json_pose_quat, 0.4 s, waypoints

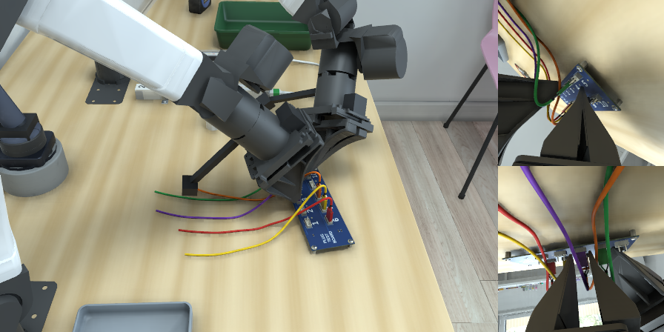R 392 -66 29, 68 14 -72, -22 98 -1, 18. L 412 -17 21, -15 -73 -67, 74 37 -57, 0. Camera 329 -578 514, 1 76 -65, 100 0 1
{"right": {"position": [0.392, -0.066, 0.029], "rotation": [0.370, -0.103, 0.923, 0.036], "gripper": 0.018}, "left": {"position": [0.412, -0.017, 0.021], "rotation": [0.103, 0.399, 0.821, -0.395], "gripper": 0.000}}

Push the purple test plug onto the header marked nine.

{"right": {"position": [0.397, -0.064, 0.030]}, "left": {"rotation": [0.106, 0.398, 0.821, -0.396]}}
